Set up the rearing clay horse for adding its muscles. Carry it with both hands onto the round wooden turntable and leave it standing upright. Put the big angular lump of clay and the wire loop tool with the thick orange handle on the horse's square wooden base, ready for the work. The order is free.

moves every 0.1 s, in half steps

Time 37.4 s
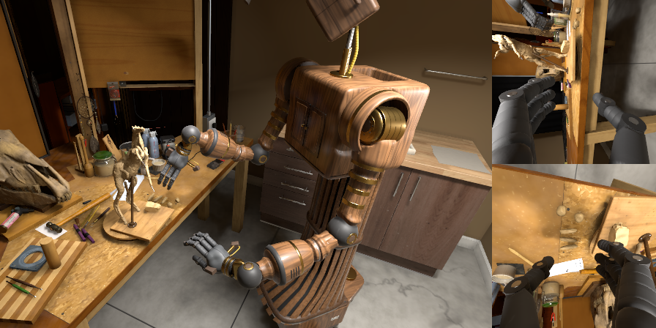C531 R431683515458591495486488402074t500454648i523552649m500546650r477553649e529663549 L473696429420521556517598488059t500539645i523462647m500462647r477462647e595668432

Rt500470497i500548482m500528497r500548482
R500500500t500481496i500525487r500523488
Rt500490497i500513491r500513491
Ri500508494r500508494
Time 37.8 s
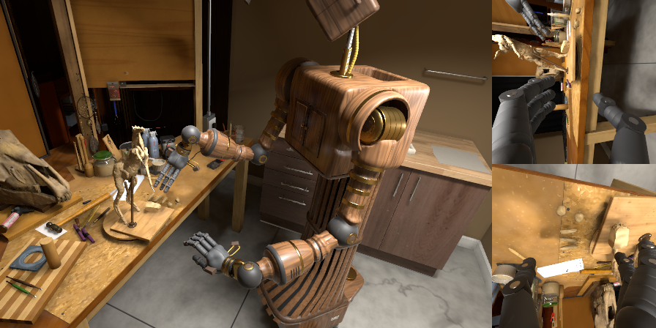C531 R431683515458591495486488402126t500427646i523597633m500573647r477596634e529663549 L473696429420521556517598488059t500539645i523462647m500462647r477462647e595668432

hold
R505498511500504500500t500508500m500492500
R508496529497510499500t500512500m500488500
R514496553497518497500t500511499
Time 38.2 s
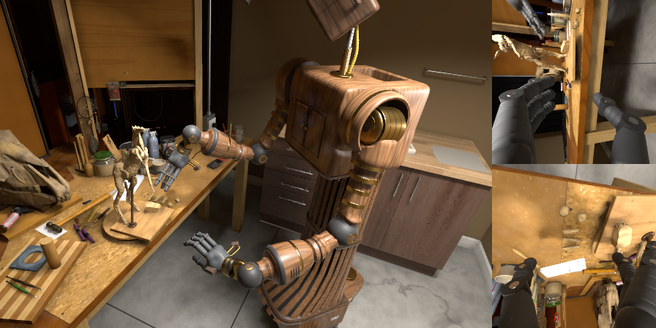C531 R432683518458591496483487402117t500432646i523603629m500566647r477601630e529664551 L473696429420521556517598488059t500539645i523462647m500462647r477462647e595668432

R520496576497526497500t500509499m500490499 L500498500
R525498587498530496500t500507499m500490499
R527500593500532496500t500506500m500489500
R525502594500534496500t500506500m500488500
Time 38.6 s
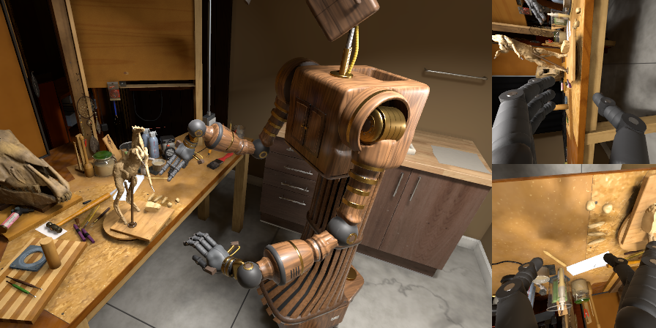C531 R437682536460592503462487409095t500441645i523603629m500553647r477601631e531664568 L473696429420521556517598488059t500539645i523462647m500462647r477462647e595667432

R525504594503534497500t500507500m500488500
R525504594503534497500t500508500m500488500
R524506594503534497500t500509500m500488500
R524508594506534498500t500509500m500488500
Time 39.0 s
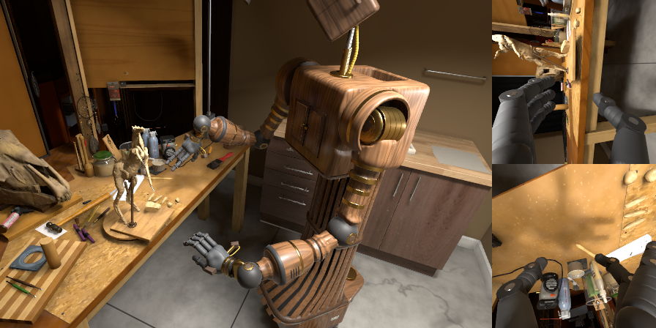C531 R443684557465592514439489421073t500449645i523603629m500539647r477601631e532661589 L473696429420521557517598488059t500539645i523462647m500462647r477462647e595667432

R525508592507532497500t500509500m500488500
R525508592507532497500t500509500m500495500
R525508592506534499500t500509500m500495500
R525510592507534501500t500511500
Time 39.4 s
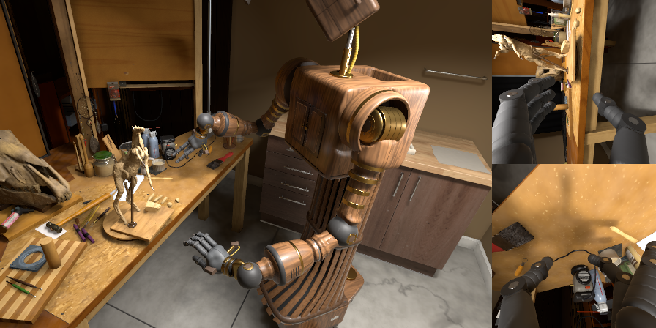C531 R448686577471592527421493439054t500458645i523603629m500530647r477601631e534652608 L473696429420521557517598488059t500539645i523462647m500462647r477462647e595667432

R525510592508534499500t500511500m500497500
R525508592508534499500t500504500
R524508590509532500500t500503499i500499501m500493498r500500499
R526508589509532500500t500504500i500499500m500499500r500502498
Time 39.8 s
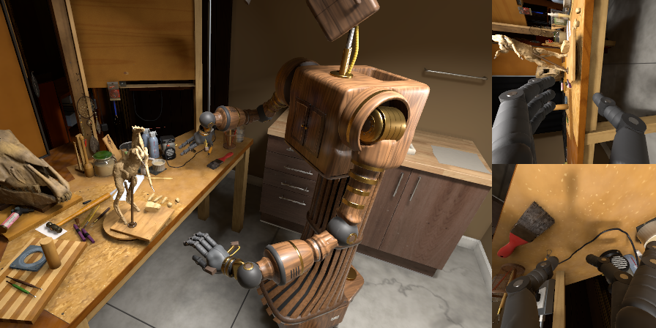C531 R453688598479590539408496460042t500466645i523603629m500526646r477601631e536638624 L473696429420521557517598488059t500539645i523462647m500462647r477462647e595667432

R526508589508532499500t500503499m500497499r500502498
R526508589506534499500t500507499i500498502m500494499r500501499
R525508587507534501500t500501500i500502499m500501500r500503497
R523510584507532501500t500502500m500504501r500504496
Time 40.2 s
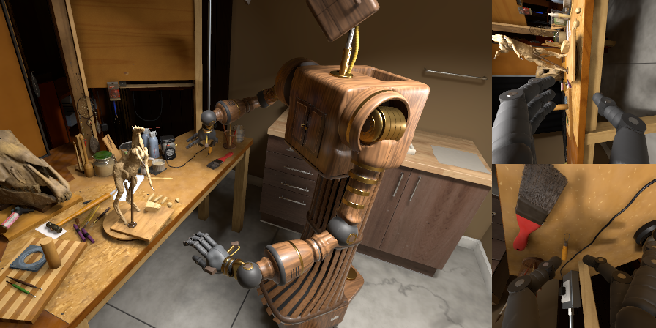C531 R459690618490587548401497484033t500471645i523602630m500521645r477599633e535622636 L472696429420521557517598488059t500539645i523462647m500462647r477462647e595667432

R520512576505530502500r500504496
R516512561503524501500
R511512541499518503500
R506512524499510503500 L498500501
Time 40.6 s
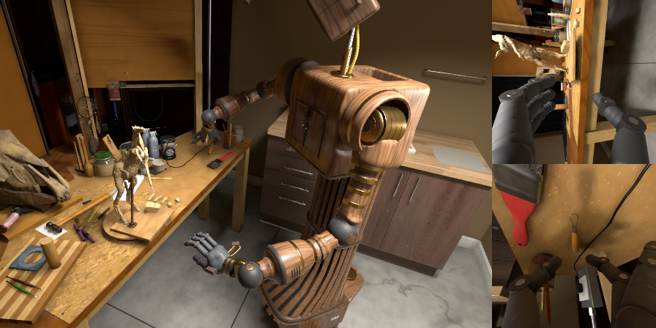C531 R462692630498586551400497501037t500471645i523602629m500526647r477599633e534612640 L473696429420521556517598488059t500539645i523462647m500462647r477462647e595667432

R500506511
L500500500
R500498500500500500500
hold
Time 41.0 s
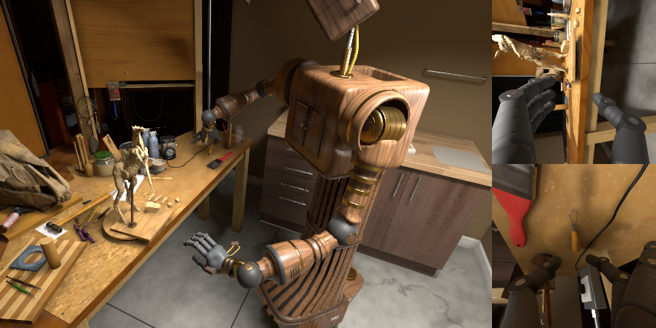C531 R463694632498586551400496504037t500471645i523602630m500526647r477598633e534611640 L472696429420521557517598488059t500539645i523462647m500462647r477462647e595667432

R502508504
R498524512
R497538523498500501500
R496550532
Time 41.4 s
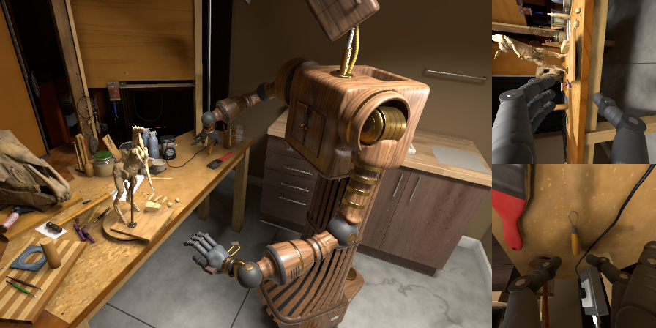C531 R462698635499586550400496504037t500471645i523602630m500526647r477598633e536616639 L473696429420521556517598488059t500539645i523462647m500462647r477462647e595668432

R496550532
R498544525
R500534520
R500528515
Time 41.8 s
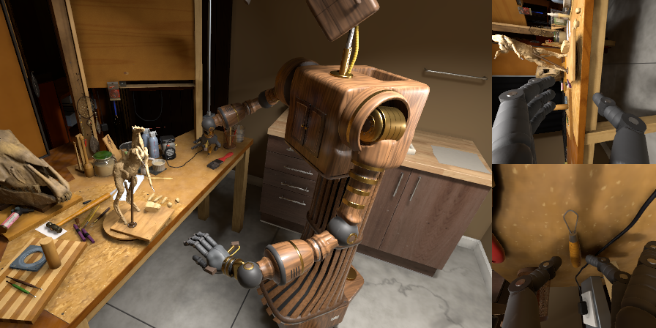C531 R462707640499587550400496505037t500471645i523602630m500526647r477598633e539625635 L473696429420521556517598488059t500539645i523462647m500462647r477462647e595668432

R500518509
hold
R501506502
Rt500504500m500495500
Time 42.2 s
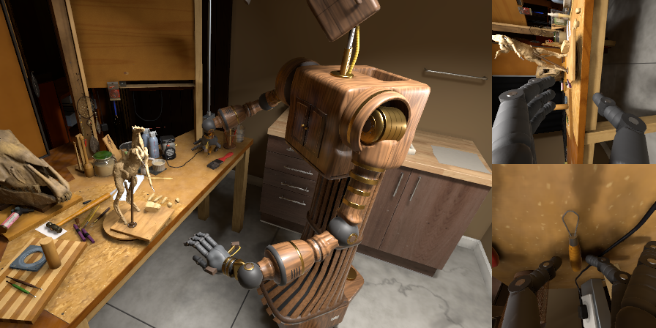C531 R462710642499586550400496504037t500472644i523602630m500526647r477598633e539627634 L473696429420520556517598488059t500539645i523462647m500462647r477462647e595667432

hold
Rm500495500
Rt500504500m500495500
Rm500495500
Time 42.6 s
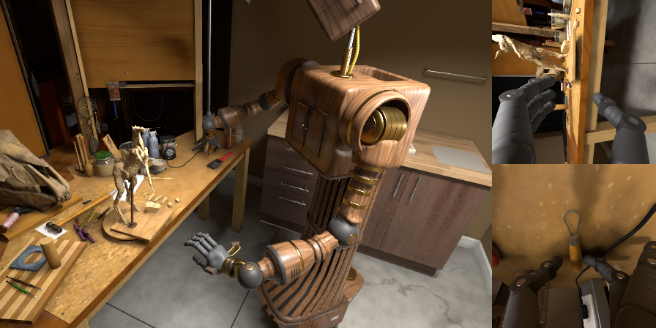C531 R462710642499586550400496504030t500473644i523602630m500521647r477598633e539627634 L473696429420520556517598488059t500539645i523462647m500462647r477462647e595668432

Rt500499500m500495500
R498506501499502503500m500495500
Rm500495500
Rm500495500
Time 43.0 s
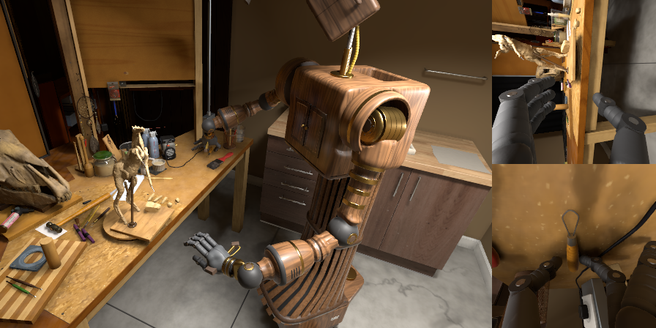C531 R462710642499586550400496505026t500472644i523602630m500516647r477598633e539627634 L473696429420520556517598488059t500539645i523462647m500462647r477462647e595668432

Rt500499501m500495500
R501504502m500495500
Rt500498501m500495500
Rm500494500
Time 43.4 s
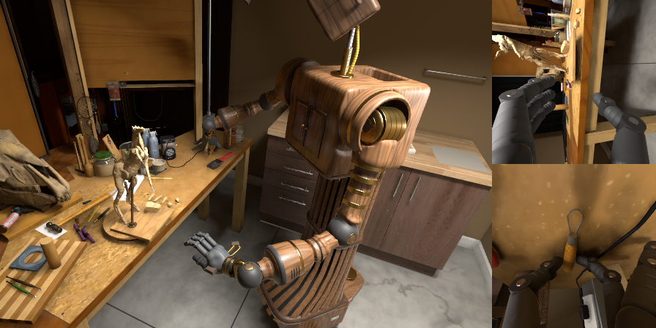C531 R462710642499587550400496505019t500473644i523602630m500510647r477598633e539627634 L473696429420520557517598488059t500539645i523462647m500462647r477462647e595668432

Rm500494500
Rt500506499i500499501m500490495r500503497
R500506500t500514496i500496503m500481489r500500499
Rt500520494i500493506m500475484r500497503
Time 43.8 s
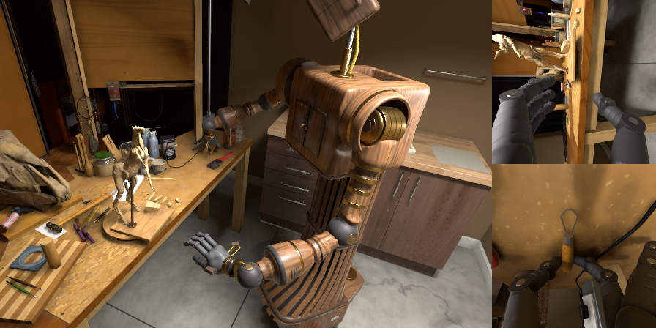C531 R462710642499587550400496505016t500472644i523602630m500505646r477598633e539627634 L473696429420520556517598488059t500539645i523462647m500462647r477462647e595667432

R501506502t500520493i500494505m500478486r500495503
Rt500520494i500494505m500478487r500496503
Ri500493505r500495504
R498504501r500493504
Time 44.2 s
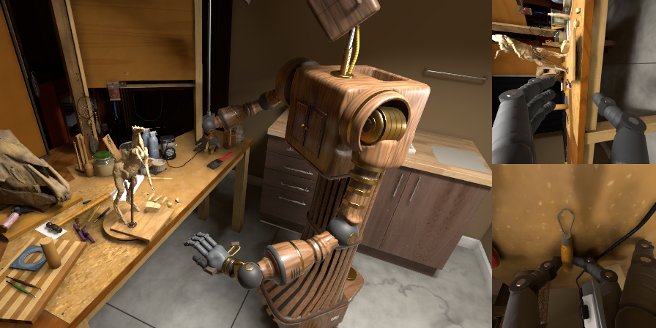C531 R462710642499586550400496505013t500473644i523593637m500504645r477592638e539627634 L473696429420520556517598488059t500539645i523462647m500462647r477462647e595668432

Ri500496503r500497502
Ri500496502
hold
L498500501
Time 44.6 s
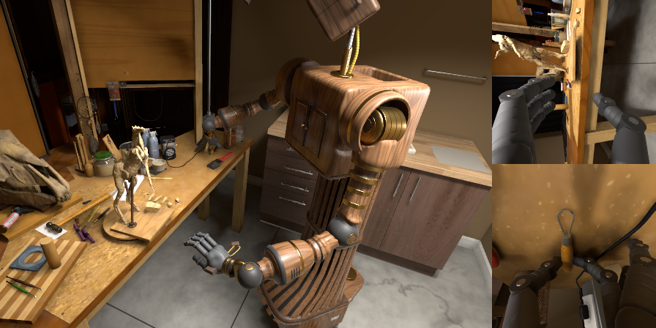C531 R462710642499587550400496505013t500473644i523587641m500504645r477586642e539627634 L473696429420520556517598488059t500539645i523462647m500462647r477462647e595668432

R498494496i500496502r500503498
R498474490i500494503
R497454477500496500500t500517495i500494503m500481490
R497442464502492499500t500511497i500495502m500489495r500502499
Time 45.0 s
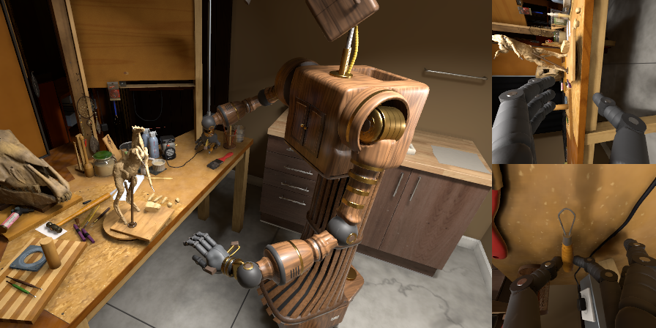C531 R461703638498587550400496503013t500474644i523581644m500505646r477586642e538622637 L472696429420521556517598488059t500539645i523462647m500462647r477462647e595668432

R489442444501480497500t500509498i500496502m500492497
R479450422502464495500t500510497m500490495
R473460407502454495500t500508498i500498501m500490495
R473464403500450496500t500509497m500488494
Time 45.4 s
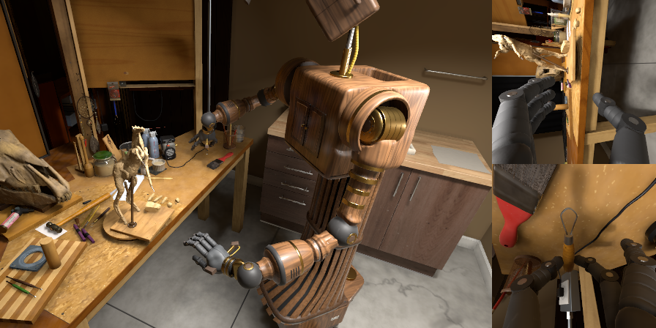C531 R457694624488586549402498480014t500475644i523578645m500507647r477588641e536622636 L473696429420521556517598488059t500539645i523462647m500462647r477462647e595668432

R477466401498450496500t500508498m500489495
R480470400497450497500t500509497m500488494
R480474398497448497500
R481478397497448497500
